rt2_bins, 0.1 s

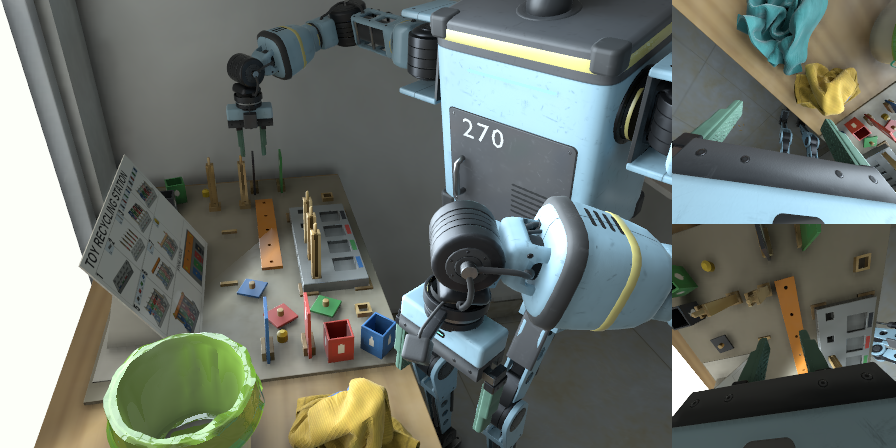R 261 -618 206, 0 1 -100, -86 51 0, 42. L 535 227 269, 0 0 -100, 0 -100 0, 110. Base. Camera 908 465 771, -55 -64 -54, -76 65 1

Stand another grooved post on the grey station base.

0 128 114 127 128 128 128 157 128 128 128 128 128 128 0 128 128 128
